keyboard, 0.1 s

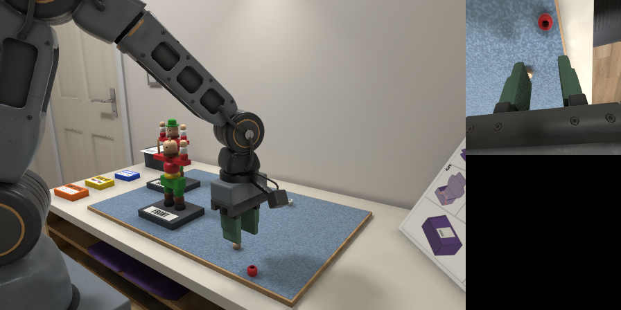R 8 296 554, 1 100 0, -69 0 -72, 35. Base. Camera 382, -1 26 96, 100 2 0

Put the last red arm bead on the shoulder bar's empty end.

> d6 f11 s9
